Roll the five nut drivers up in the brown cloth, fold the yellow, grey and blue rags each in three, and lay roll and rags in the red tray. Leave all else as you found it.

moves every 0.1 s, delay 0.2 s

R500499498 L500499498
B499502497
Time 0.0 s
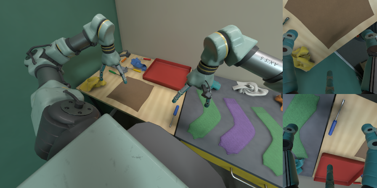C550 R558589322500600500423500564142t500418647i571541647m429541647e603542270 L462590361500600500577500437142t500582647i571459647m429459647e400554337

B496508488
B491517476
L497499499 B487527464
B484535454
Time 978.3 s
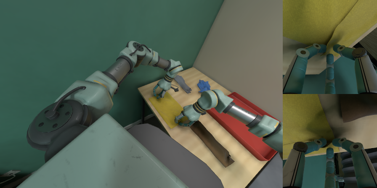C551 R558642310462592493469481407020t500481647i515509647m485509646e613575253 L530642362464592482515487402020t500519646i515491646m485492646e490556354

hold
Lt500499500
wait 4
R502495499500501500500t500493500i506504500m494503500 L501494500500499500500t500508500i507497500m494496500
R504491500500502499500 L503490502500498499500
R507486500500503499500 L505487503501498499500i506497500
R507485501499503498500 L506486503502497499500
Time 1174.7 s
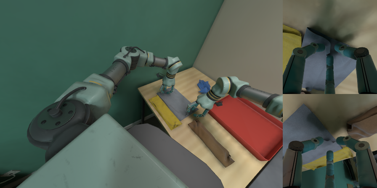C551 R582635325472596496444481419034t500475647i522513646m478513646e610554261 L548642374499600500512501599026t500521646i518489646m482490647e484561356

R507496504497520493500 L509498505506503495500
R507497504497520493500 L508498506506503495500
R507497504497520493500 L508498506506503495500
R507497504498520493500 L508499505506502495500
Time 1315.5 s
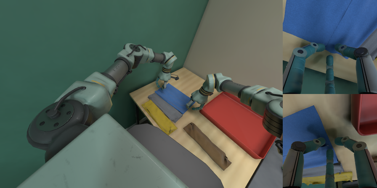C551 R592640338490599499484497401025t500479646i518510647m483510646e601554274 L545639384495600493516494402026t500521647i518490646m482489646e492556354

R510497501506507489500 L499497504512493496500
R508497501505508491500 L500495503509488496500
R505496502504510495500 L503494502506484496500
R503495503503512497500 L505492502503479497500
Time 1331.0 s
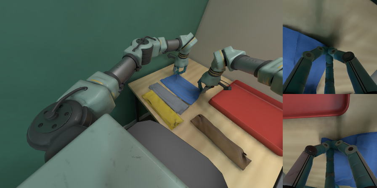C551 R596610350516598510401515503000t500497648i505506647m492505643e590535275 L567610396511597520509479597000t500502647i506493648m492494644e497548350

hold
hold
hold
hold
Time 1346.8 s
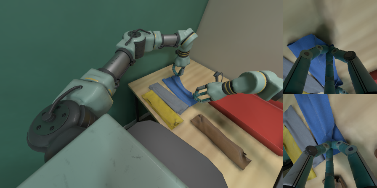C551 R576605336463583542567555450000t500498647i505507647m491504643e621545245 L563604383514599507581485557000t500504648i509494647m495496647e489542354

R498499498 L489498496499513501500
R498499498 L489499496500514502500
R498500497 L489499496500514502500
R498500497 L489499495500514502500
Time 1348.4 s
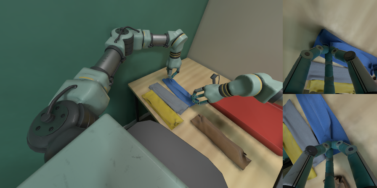C551 R573607333463584541568554451000t500498647i505507647m491504643e621545245 L550606378510599498599489497000t500504648i508494647m496494646e477541357

R499499499
L500498499501500500500
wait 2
R499499499
hold
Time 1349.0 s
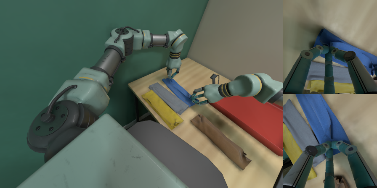C551 R573607333463584541568554451000t500498647i505507647m491504643e621545245 L550606378510599499599490497000t500504648i508494647m496494646e476541357

hold
R498499498 L497500498501505500500
R497500497500499499500 L495501498502509501500
R497501495501499499500 L493503499502512501500
R496501495501499498500 L493503499502512501500
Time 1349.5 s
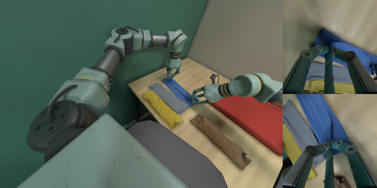C551 R573608333463584541568554451000t500498647i505507647m491504643e621546245 L549607378510599499599490493000t500504648i508494647m496494646e476541357

R497501495 L492504499502512501500
R496501495501500499500 L493503498503513501500
R496502495502500499500 L493503497503513502500
R496504495 L495504496504512502500
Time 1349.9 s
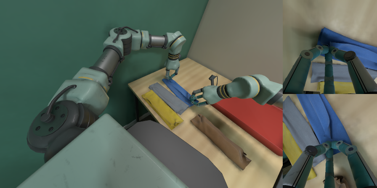C551 R572608332464584541570553452000t500498647i505507647m491504643e621545245 L547608378509600500597491478000t500504648i508494647m496494646e475541357

R496504495501500499500 L495505495503512502500
R496503496 L496504496503510502500
R497501497 L497502497502507502500
hold
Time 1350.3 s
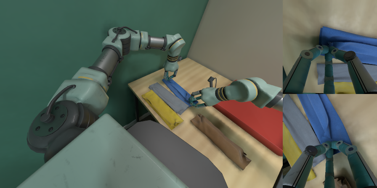C551 R571610331465584542570553453000t500498647i505507647m491504643e622546244 L545610378507600503593495463000t500504648i508494647m496494646e473540357

L499499499
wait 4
R500499499 L501498499
hold
hold
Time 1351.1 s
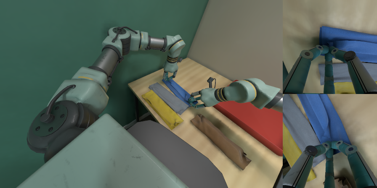C551 R570611331465584542570553453000t500498647i505507647m491504643e622546244 L544611377505600504591497459000t500504648i508494647m497494646e473540357

hold
R502498500 L500499499
R504498501 L501499500
R505498502 L502499500
R505498502 L503498501
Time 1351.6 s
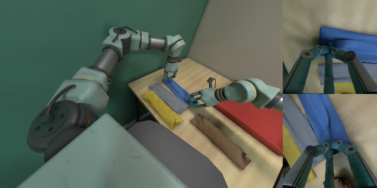C551 R570611331465584542570553453000t500498647i505507647m491504643e622546244 L545611377505600504591497459000t500504648i508494647m497494646e474540357

hold
hold
hold
Ri486488491 Lm512511491
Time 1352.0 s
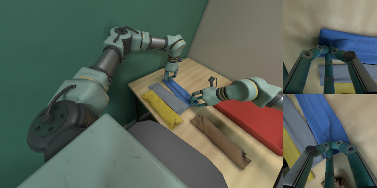C551 R572610332465584542570553453000t500498647i505507647m491504643e622546244 L546611378505600504591497459000t500504648i508494647m497494646e475540357

Rt500505496i492492494m502500499 Lt500493495i491506493m506507494
Rt500491499i504498498m496503502 Lt500506498i501500497m494501498
Rt500484500i512503499m492506504 Lt500515500i508496499m487496500
Rt500485500i512504500m492506504 Lt500516499i509495500m487495501
Rt500489500m494504502 Lt500512500
Lt500504500
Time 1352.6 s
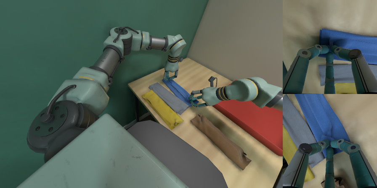C551 R572610332465584542570553453011t500487647i511507646m487508646e622546244 L546611378505600504591497459011t500514647i512493645m489494645e475540357

Ri502501500
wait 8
R500496498 L499496499
R501493497 L499492500
R502490496500501499500 L499489500
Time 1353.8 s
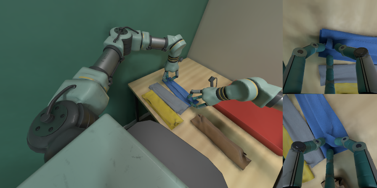C551 R572610332465584542570553453025t500480647i518510647m482510647e622546244 L546611378505600504591497459026t500521647i518489646m482490647e475540357

R502489496 L500487501
R502488498499502499500 L501487501500498500500
R503488499498502500500 L502487502500497499500
R503487500497503500500 L503489501500497499500
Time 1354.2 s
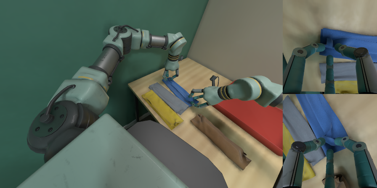C551 R573608331466584543570553452025t500480647i518510647m482510647e622544243 L545608379505600504591497459026t500521647i518489646m482490647e475539357

R503488500497503500500 L503489502500497500500
R503488501497503499500 L503489501500497500500
R503489501498503499500 L502490501500497500500
L502493500
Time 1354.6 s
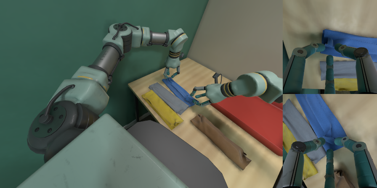C551 R574604331468585541569551448025t500480647i518510647m482510647e622541243 L547604380506600504593496462026t500521647i518489646m482490647e475537357

L501496499500499500500
L500498499
hold
hold
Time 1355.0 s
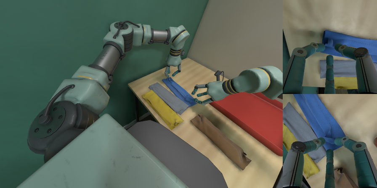C551 R575601332469586540568549446025t500480647i518510647m482510647e621539244 L547602380506600504594496465026t500521647i518489646m482490647e477536356

R498499500496503499500t500492500i506504500m493504500 L500499499500497501500t500507500i506497500m493496500
R497499502493507498500e489488515 L500499499500494503500
R496498504490511497500t500494500 L501499499499492504500
R496499505488513496500 L500499499499491505500
R496499505487513495500 L501500499499490505500i501499500
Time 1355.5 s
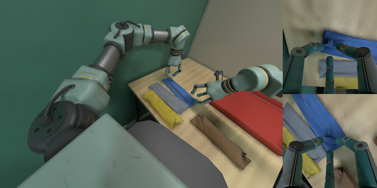C551 R575602332471588538566547442035t500474647i521513647m478513647e619537246 L547602380504600504595497468035t500526647i522488646m478487647e478536356

R495499506487513495500i501500500 L501500499500489506500
R495499506487514495500 L501499499500489506500
R495499506487514496500 L501499499500490506500
R496500505487514496500 L501499499500490505500
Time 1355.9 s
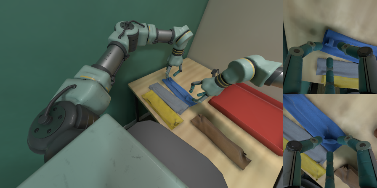C551 R574602334481594527558533426040t500472647i524514647m475514647e612531254 L548602381498600503598503480040t500528647i524486646m475486647e483535355

R496500505487513495500 L501499499499490505500
R496500505487513495500 L501499499499489505500
R496499506487513495500 L501499499499489506500
R496499506487514496500 L501500499500489506500
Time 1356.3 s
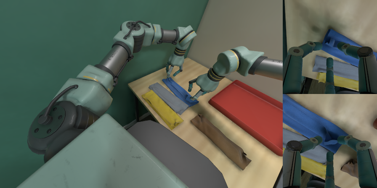C551 R573602336490599514545517412040t500472647i524514647m475514647e603528264 L548603381491600502599509493040t500528647i524486646m475486647e488535353

R496500506487514495500 L502500498500490506500
R496500505487514495500 L501500498500490506500
R496500505487514495500 L501499499500490505500
R496500505487513496500 L501499499500490505500
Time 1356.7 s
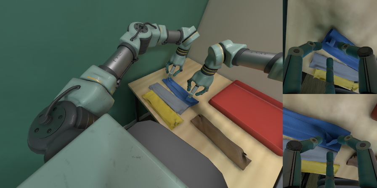C551 R571603338497600498530499405040t500472647i524514647m475514647e591527272 L548603381483599499598517506040t500528647i524486646m475486647e495535350

R496501505488513496500 L501500498500490505500
R497504503490510497500 L500503498499492504500
R497507501494507497500 L499507498500495503500
R498509498497503498500 L498509498500497502500
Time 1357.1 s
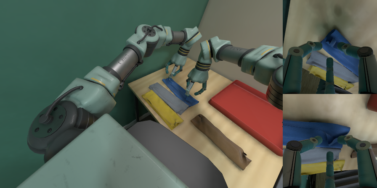C551 R570603340500598482513482402040t500472647i524514647m475514647e577532281 L549603381477597496596523518040t500528647i524486646m475486647e501537347

R499509496499501499500 L499509497
R500509495 L498509497
R500509496 L498509497
R500508496e501514502 L498509498
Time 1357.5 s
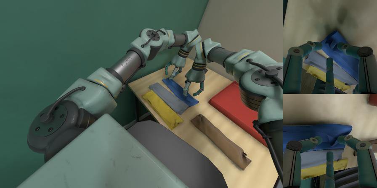C551 R569606341501597476506476403040t500472647i524514647m475514647e570537285 L549606381475597494594526523040t500528647i524486646m475486647e504539346

R500507497e500512501 L498507498
Re500511502
R500501497 L499500497
hold
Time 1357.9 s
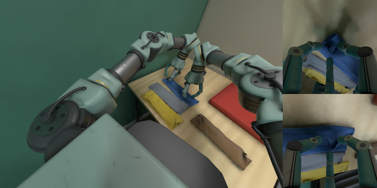C551 R569609341501597476506476403040t500472647i524514647m475514647e571540285 L548610381475597494594526523040t500528647i524486646m475486647e504542346

hold
hold
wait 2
R500499496
R500499495 L499498497
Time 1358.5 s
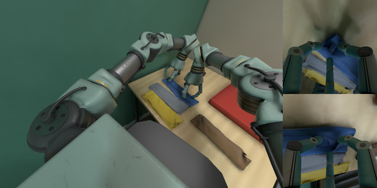C551 R569611341501597476506476403040t500472647i524514647m475514647e571541285 L548611381475597494594526523040t500528647i524486646m475486647e504542347

hold
R500498496
hold
hold
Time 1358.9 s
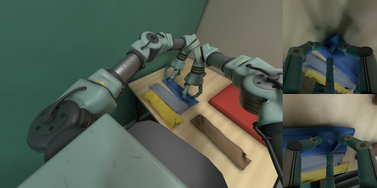C551 R570611340501597476506476403040t500472647i524514647m475514647e572540284 L548611381475597494594526523040t500528647i524486646m475486647e504542347

R500499495 L497499498
R500499492 L496499498
R500499490 L495499498
R500499489 L494498497
R500499488 L493499498
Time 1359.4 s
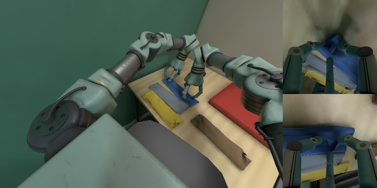C551 R570611340501597476506476403040t500472647i524514647m475514647e574540284 L548611381475597494594526523040t500528647i524486646m475486647e503542347

R500499488 L493499498
R500499488 L493499498
R501499489 L493499497
R501499489 L491498497
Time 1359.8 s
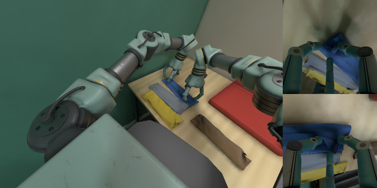C551 R570611336501597476506476403040t500472647i524514647m475514647e578537282 L546611381475597494594526523040t500528647i524486646m475486647e500541348

R500499489 L491498497
R500499489 L490498497
R500499489 L491499496
R501499489 L491499496
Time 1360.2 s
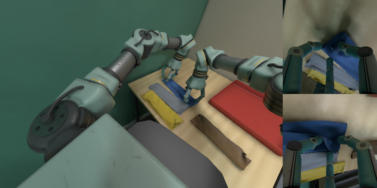C551 R570611333501597476506476403040t500472647i524514647m475514647e582536279 L543611380475597494594526523040t500528647i524486646m475486647e497540350

R500499489 L492498496
R500498489 L491498496
R500498489 L492498496
R500498489 L492498496
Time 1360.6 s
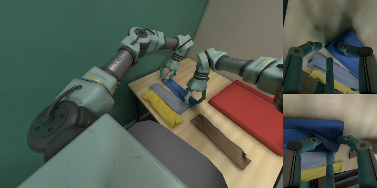C551 R570611330501597476506476403040t500472647i524514647m475514647e586534277 L540611380475597494594526523040t500528647i524486646m475486647e493539352

R500499489 L492498496
R500499491 L493498496
R500499493 L495498497
R500499495 L497498498
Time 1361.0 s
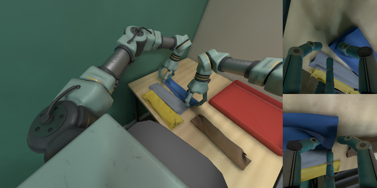C551 R570611326501597476506476403040t500472647i524514647m475514647e589533275 L537611379475597494594526523040t500528647i524486646m475486647e489539353

hold
hold
hold
hold
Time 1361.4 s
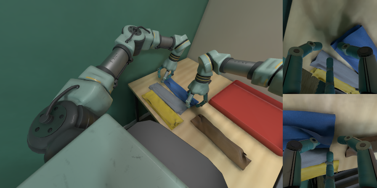C551 R570611325501597476506476403040t500472647i524514647m475514647e590533275 L536611379475597494594526523040t500528647i524486646m475486647e488538354

hold
hold
R500499499
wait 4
R499496499
R499494499 L500498497
R498491499
R498489499 L500498496
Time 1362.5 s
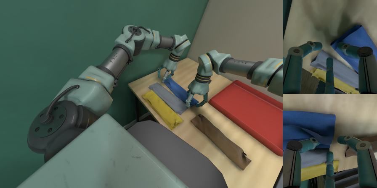C551 R570611325501597476506476403040t500472647i524514647m475514647e590533275 L536611379475597494594526523040t500528647i524486646m475486647e488538354

R498487499 L501498495
R499487499501500500500 L502498493
R500487498502500500500 L503498491e504507500
R501488497503500500500 L503498489e503506500
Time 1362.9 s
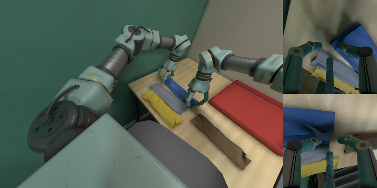C551 R569607325501597476506476403040t500472647i524514647m475514647e590531275 L536611378475597494594526523040t500528647i524486646m475486647e487538354

R502488497504500500500 L503499488
R502489497504500500500 L504499488
R503490497504500501500 L504498487
R504491496504500501500 L504498487
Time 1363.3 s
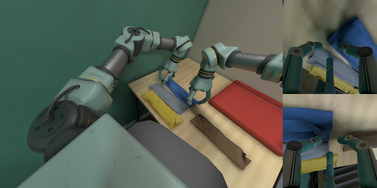C551 R570603325501598480506480402040t500472647i524514647m475514647e591528273 L537611374475597494594526523040t500528647i524486646m475486647e487539354

R506492495504500501500 L504498487
R506492494505500500500 L504499487
R508492494505500500500 L504499487
R508492494505500500500 L503499487
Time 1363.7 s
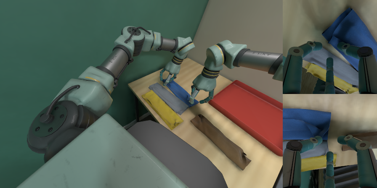C551 R571601325500599485507485401040t500472647i524514647m475514647e595525270 L539611370475597494594526523040t500528647i524486646m475486647e487539354

R509493494505500500500 L503498487
R508494493505500501500 L503498487
R509494493505500501500 L504498487
R509495493506500502500 L504499487
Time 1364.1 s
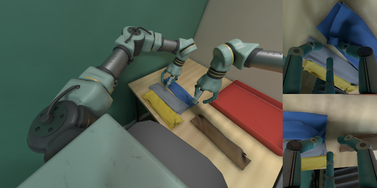C551 R574598323501600491506491401040t500472647i524514647m475514647e599523265 L540611366475597494594526523040t500528647i524486646m475486647e488539354

R509495493507500502500 L505499487
R509496493508501502500 L504499488
R509497493508501502500 L505498488
R508497493508500502500 L504498488
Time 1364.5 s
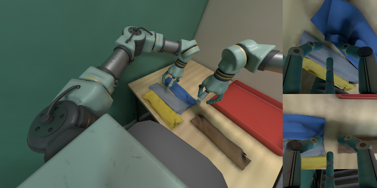C551 R577597321498600499507499400040t500472647i524514647m475514647e605523260 L542611362475597494594526523040t500528647i524486646m475486647e488539353

R507497493507500502500 L505498488
R507496493506500502500e512501484 L504499489
R506497494505500502500 L503499491
R505497496504500502500 L502499493
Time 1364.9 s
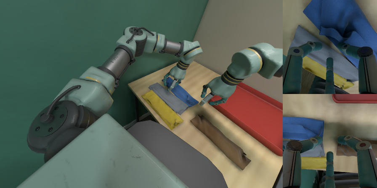C551 R580596320496600508506508401040t500472647i524514647m475514647e611523253 L544611358475597494594526523040t500528647i524486646m475486647e490539353

R502498497503500501500
hold
hold
hold
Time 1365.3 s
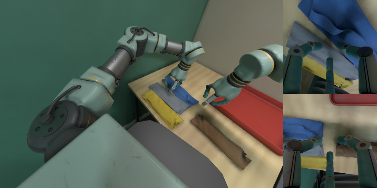C551 R582595319494599513506513401040t500472647i524514647m475514647e614523248 L545610356475597494594526523040t500528647i524486646m475486647e490539353

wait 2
R500499500
R499499500 L500499500
hold
R499499499
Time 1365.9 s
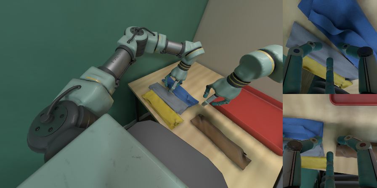C551 R582595319494599513506513401040t500472647i524514647m475514647e615523248 L545610356475597494594526523040t500528647i524486646m475486647e491539353

L499499499
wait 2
R498499503498504501500t500502499i497498499m503498499 L499496499t500497499i498501499m503502499
R496500506497507503500t500506498i492496497m507496497 L499493499499500499500t500494498i493504498m508505497
R494501510495511504500t500502499i497499499m502499499 L500490500t500498499i498501499m503502499
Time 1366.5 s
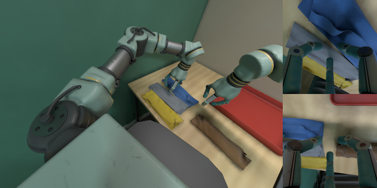C551 R582595319494599513506513401040t500472647i524514647m475514647e614523248 L545611357475597494594526523040t500528647i524486646m475486647e491539353

R494502510495512505500t500504499i495497498m505497498 L500489500t500495499i494504498m506504498
R494501511494512505500t500498502i503502502m498501502 L500489499499500500500t500502501i502499501m497498501
R494501511494512505500 L500490499
R493502512494513504500t500498501 L502492502498499500500m496498502
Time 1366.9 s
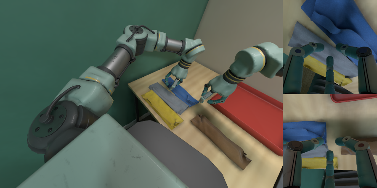C551 R580596323490599508492507401029t500476645i519511645m480512645e612525253 L545608357476597493594525523028t500523645i519489645m481489645e490537353

R493505513494514504500 L504493505i502499501m498499501
R493507514493515503500i501500500 L506495509498499499500
R492508516491516503500 L508497511498499499500
R492508516491517503500 L509498513497498499500t500501500
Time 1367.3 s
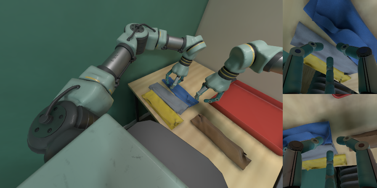C551 R578598327486599502476498403035t500474647i522513647m478513647e608527259 L546605358476597491594526523035t500525646i522487646m477487646e491536352

R492509517491517503500 L510499513497498499500
R493509516491516503500 L510498513497498499500
R492510516491516503500 L510498512497499499500
R492509514492514503500 L509500510498499499500
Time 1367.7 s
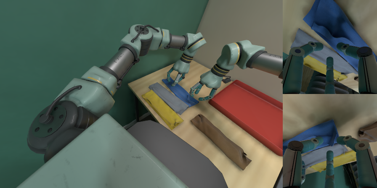C551 R575601333481598494456486411035t500474646i522513647m478513647e600531267 L549605363477596487594526524036t500526646i522487646m477487646e495537350

R493510511494512502500 L507502508498499499500
R496509506496508501500 L504505505
R497509503498504501500 L503506502
R499509500 L501508499
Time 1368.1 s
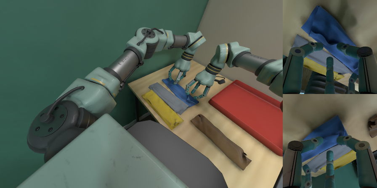C551 R572605338476596488443476422035t500474646i523513647m478513647e591537275 L553606367478596483593525525036t500526646i522487646m477487646e501539348

R499510499500500500500 L500508498
R499509498 L500509498
R499508497 L500507498
R499505497 L500505498
